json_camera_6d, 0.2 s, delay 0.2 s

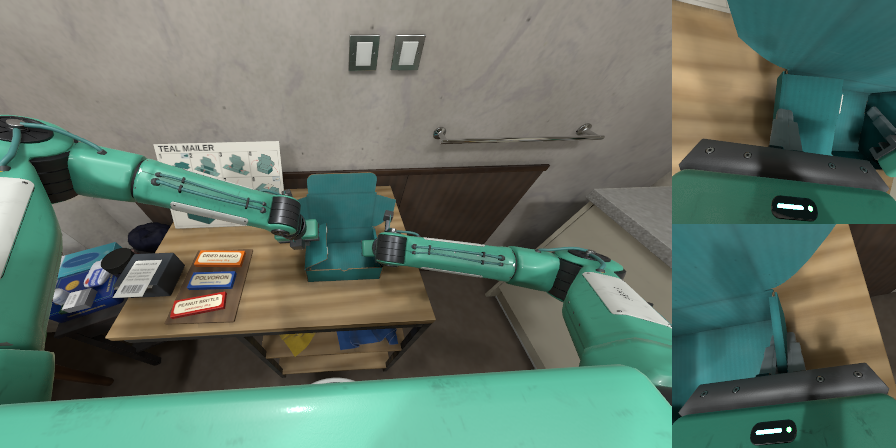R 130 78 758, -3 8 100, 100 -4 3, 9. L -91 54 689, 12 35 93, 99 -9 -10, 0. Base. Camera 647, 0 -67 -74
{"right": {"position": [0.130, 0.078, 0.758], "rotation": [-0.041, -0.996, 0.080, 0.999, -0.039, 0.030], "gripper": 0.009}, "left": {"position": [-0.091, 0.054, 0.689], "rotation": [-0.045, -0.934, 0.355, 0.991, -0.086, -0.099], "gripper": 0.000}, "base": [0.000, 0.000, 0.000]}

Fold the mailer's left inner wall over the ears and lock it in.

{"right": {"position": [0.128, 0.084, 0.765], "rotation": [-0.036, -0.996, 0.080, 0.999, -0.033, 0.035], "gripper": 0.004}, "left": {"position": [-0.092, 0.047, 0.690], "rotation": [-0.050, -0.944, 0.326, 0.999, -0.052, 0.003], "gripper": 0.035}, "base": [0.000, 0.000, 0.000]}
